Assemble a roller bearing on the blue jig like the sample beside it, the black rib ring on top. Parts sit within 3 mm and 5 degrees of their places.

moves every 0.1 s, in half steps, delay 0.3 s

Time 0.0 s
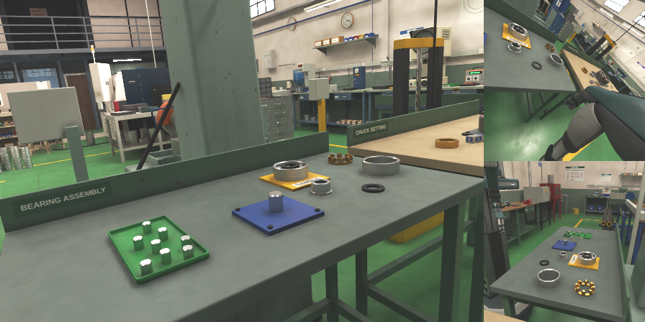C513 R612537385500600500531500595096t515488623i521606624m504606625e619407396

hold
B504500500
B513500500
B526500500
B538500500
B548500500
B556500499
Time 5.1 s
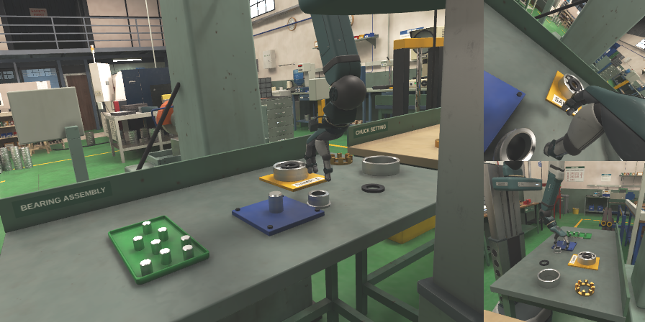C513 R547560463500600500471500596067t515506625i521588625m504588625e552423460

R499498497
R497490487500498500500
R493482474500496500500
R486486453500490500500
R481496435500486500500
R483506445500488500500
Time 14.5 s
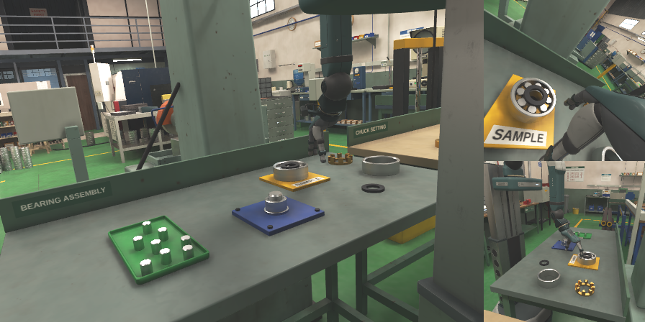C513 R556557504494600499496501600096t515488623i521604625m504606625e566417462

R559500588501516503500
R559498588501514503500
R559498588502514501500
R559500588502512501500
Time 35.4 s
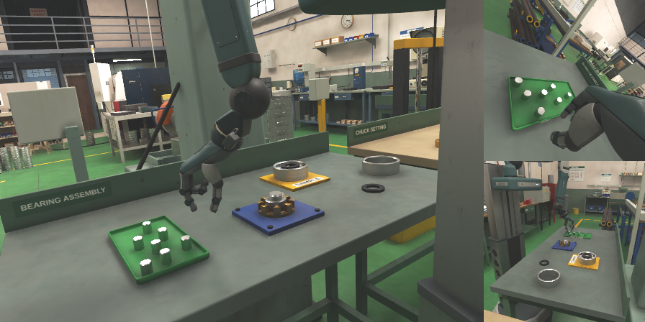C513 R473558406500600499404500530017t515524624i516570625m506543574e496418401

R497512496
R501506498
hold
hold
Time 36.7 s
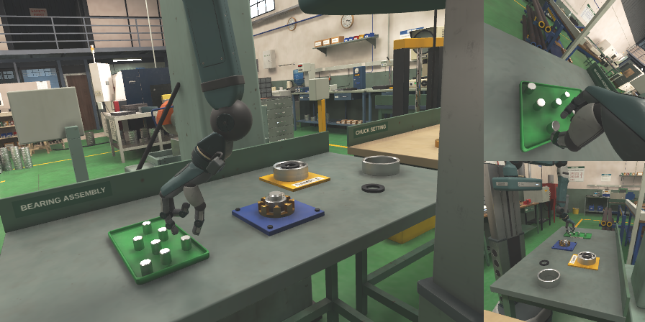C513 R467567402500600500403500524017t515524624i516570625m506543574e494427399

R500504500i500495500
Rt500503501i500495500
Ri500495500
Rt500504500i500495500
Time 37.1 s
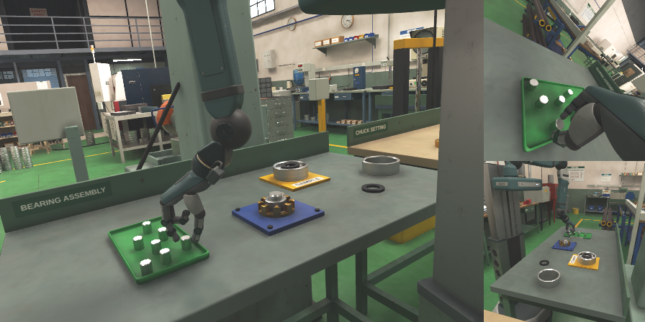C513 R466570402500600500403500524012t515528624i515566625m506543574e494429399

Rt500505500
Rt501504499i501496499
Rt501510497i502490497m500500498
Rt502515495i503485494m500500497
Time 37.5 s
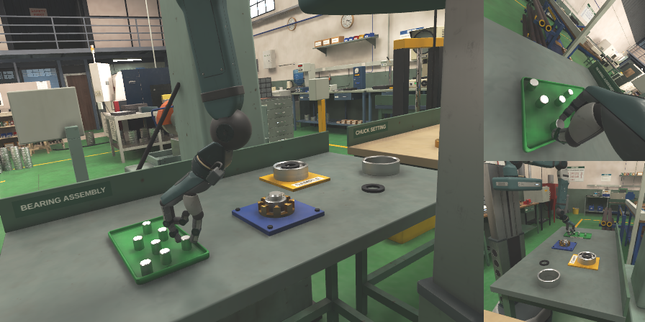C513 R466570402500600500403500524008t515530625i515562626m506543574e494429399

Rt501516495i502484494m500500497
Rt501516495m500500497
Rm500500497
R500496500m500500497
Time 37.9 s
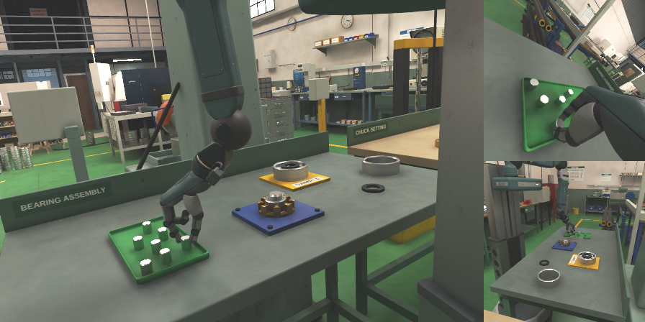C513 R467570402500600500403500524006t515531624i516561625m506543571e494429399

R500482500m500500497
R502464501
R506440505500502500500t502516495m500500497
R516424513500504500500
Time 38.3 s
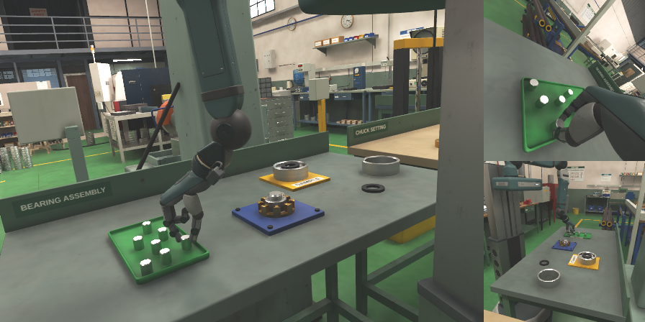C513 R467569402500600500403500524006t515531624i516561625m506544568e494429399

R546440530500510500500m500500497
R572468547500518500500
R583488557500522500500
R587498559500524500500m500501499
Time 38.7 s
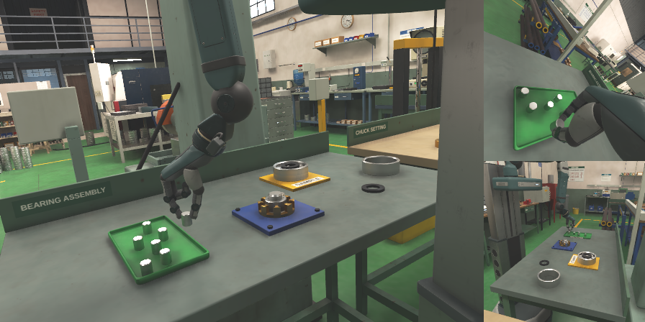C513 R471555405500600500404500528006t515531624i515561625m507544565e496414402

R588500560500526500500
R590500561500528500500
R589502563501530498500
R589502563501530498500
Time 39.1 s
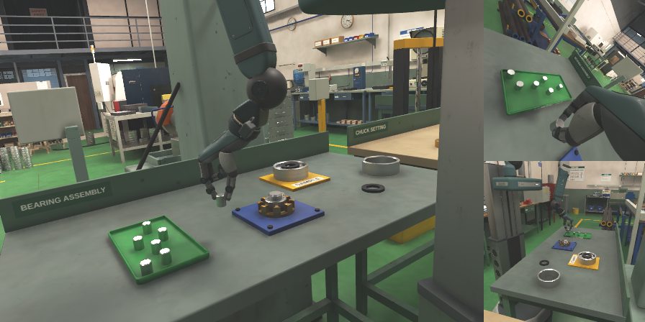C513 R490553418500600500411500545006t515531624i515561625m507545563e502414416

R590500561501532498500
R588500560500534500500
R581506556500532500500
R570512548501526498500
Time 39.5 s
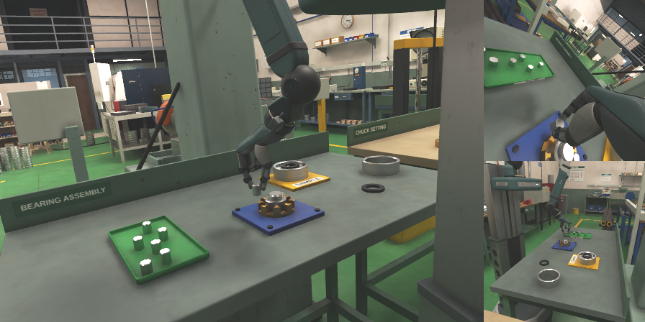C513 R509553430500600500424500565006t515531624i515561625m507545563e512417433

R546518532503518499500
R525522517500510500500
R512518508
R505510503
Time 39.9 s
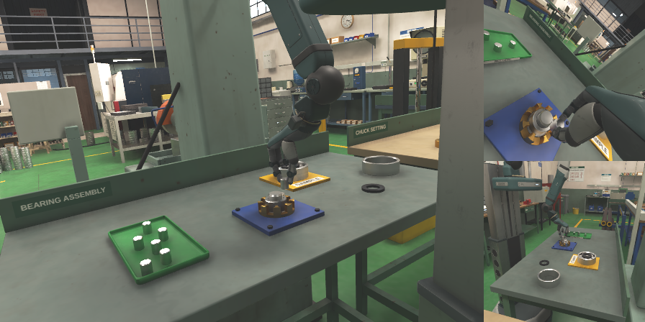C513 R523556440500600500438500579006t515531624i515561625m507545563e524421445

R501504503
hold
R502500501500500500500
hold
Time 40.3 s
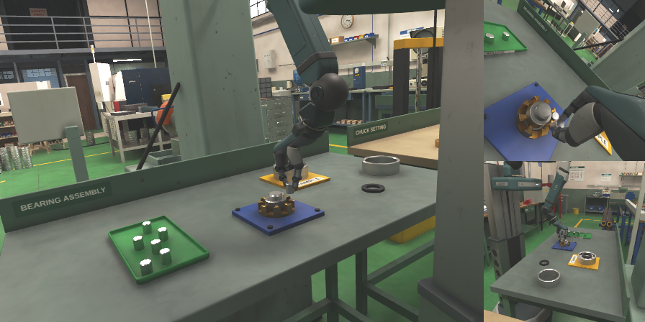C513 R525559441500600500440500580006t515531624i515561625m507545563e525424446

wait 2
R498504499
R496510498502498501500
R495510497
R495508497500498500500
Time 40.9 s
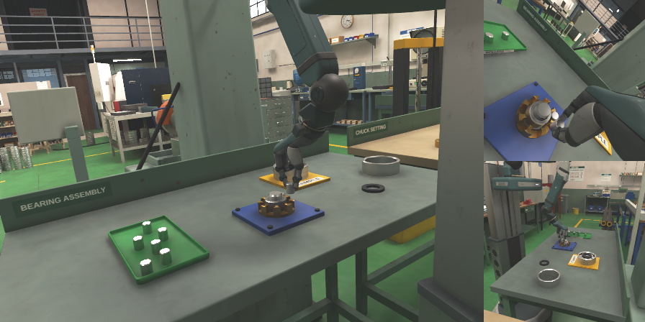C513 R525559441500600500440500580006t515531624i515561625m507545563e525424446

R496508498
R500508500
R500508500
R500508500
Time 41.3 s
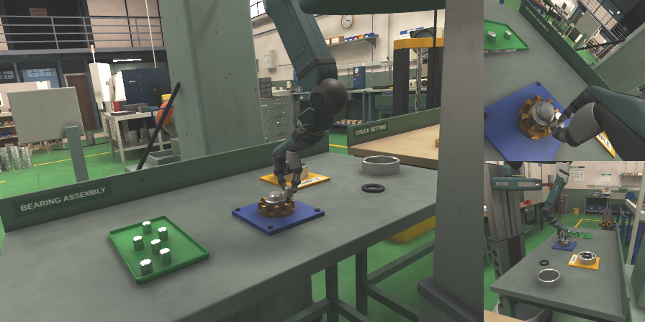C513 R524561441500600500439500579006t515531624i515561625m507545563e525426446

hold
hold
hold
R502500501
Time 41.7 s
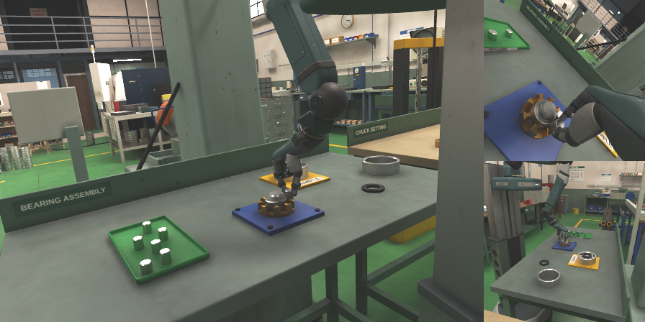C513 R524563441500600500439500579006t515531624i516560625m507545563e524428446

hold
Rt501508498i501492498
R500498500t499500500i500500501
R500496500t500498500i500502500
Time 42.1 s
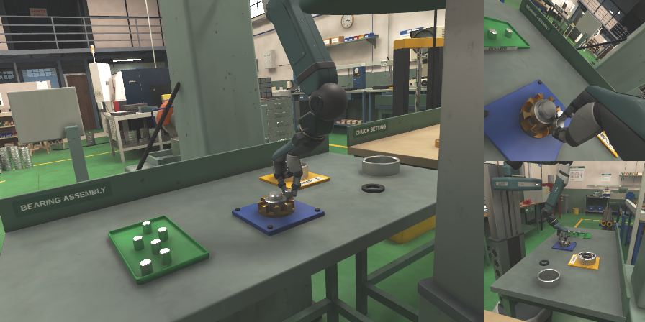C513 R524563441500600500439500579006t515531624i516560625m507545563e525428446

Rt500496500i500503499
Rt500494500i500506499m500500502
Ri500506500m500497504
Rm500499507
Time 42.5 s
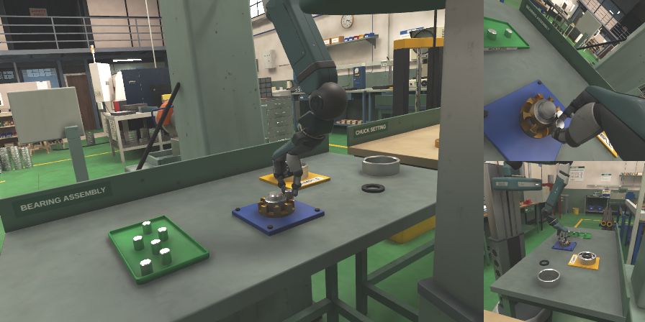C513 R524563441500600500439500579010t515529625i515563625m507545563e525428446

Rm500500506
R498492499m500501506
R493478496500498500500m499500505
R474472489500490500500m499500502
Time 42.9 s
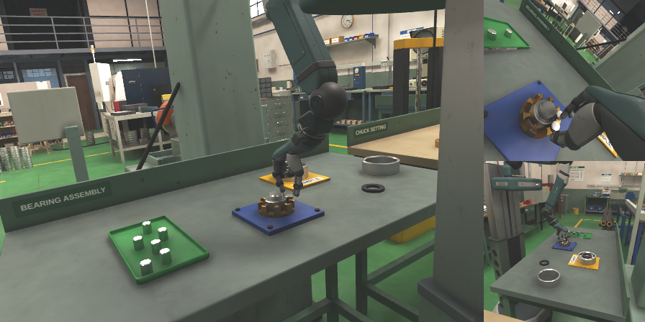C513 R524563441500600500439500579017t515524625i515569625m507543569e525428446

R445476479500482500500m500500501
R423484470500474500500
R410492466500472500500m500500501
R404498463500472500500
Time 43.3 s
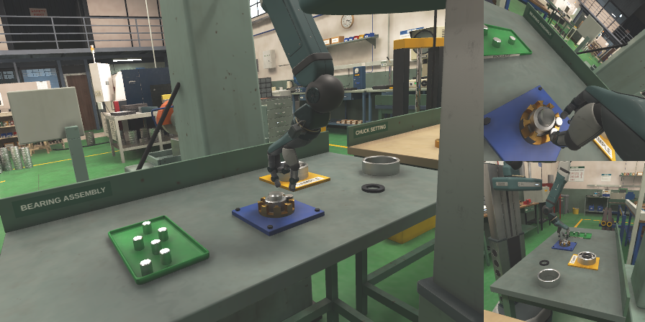C513 R518558438500600500433500574017t515524625i516569625m506543573e520422441

R403500461500472500500
R402498460500474500500
R402498460499476502500
R403500461499478502500
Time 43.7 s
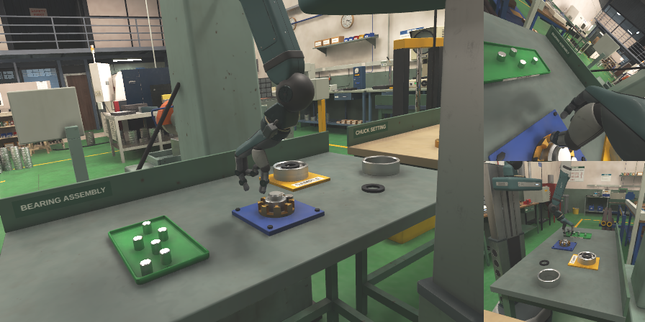C513 R498557431500600500419500558017t515524625i516569625m506543574e508418428

R404500459499480502500
R403498461500482500500
R405498461500482500500
R413506463500484500500
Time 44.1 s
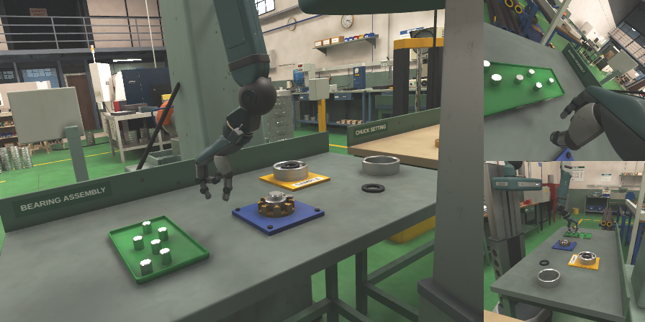C513 R476557423500600500410500543017t515524625i516569625m506543574e501416415

R425518467499488502500
R446524478499492502500
R472526488
R492522494
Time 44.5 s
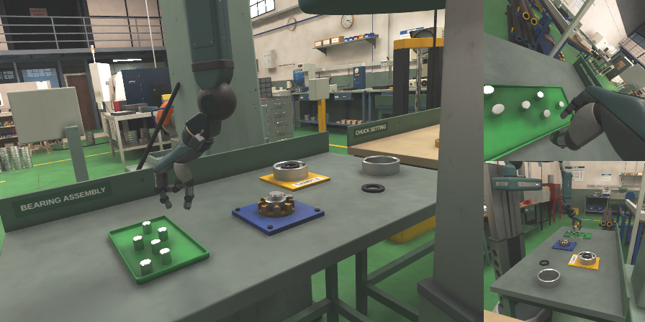C513 R459558416500600500406500533017t515524625i516569625m506543574e498417407

R499514497
R500508500
hold
R500500500
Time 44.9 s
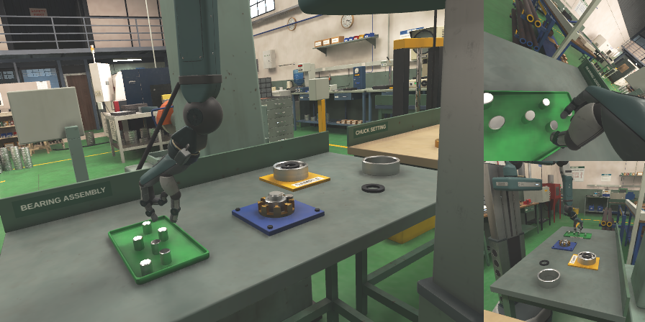C513 R454563414500600500405500531017t515524625i516569625m506543574e496424404

hold
hold
R495512502
R489524504
R492526503
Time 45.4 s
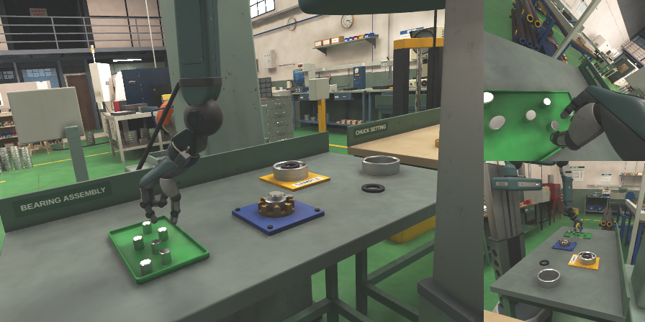C513 R453564414500600500405500531017t515524625i516569625m506543574e496424404

R496520503t501506500i500496500
R499512502
R502506501t500506500i499495500
Rt500505500i500495500
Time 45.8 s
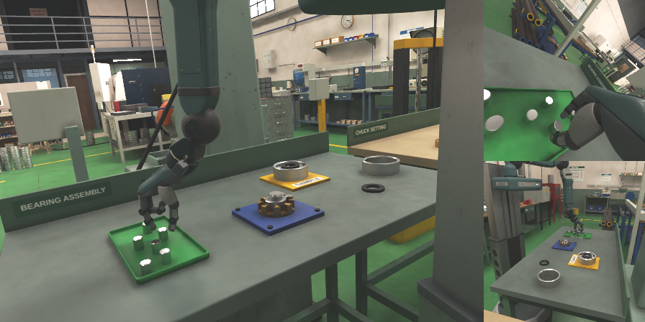C513 R452568414500600500405500531017t515524625i516569625m506543574e496428404

R500502500t500505500i500495500
Rt500500499i501494500
Rt500505498i501495498
Rt501512496i502489496m500500497
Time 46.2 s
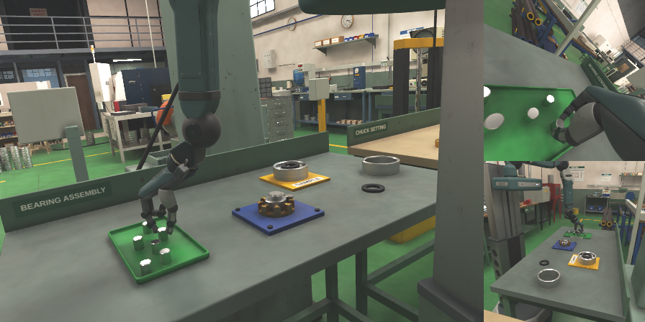C513 R452570414500600500405500531007t515531625i515563626m506543574e496430404

Rt502518495i502486495
R500498500m500500497
Rm500500497
Rt501515495m500500497
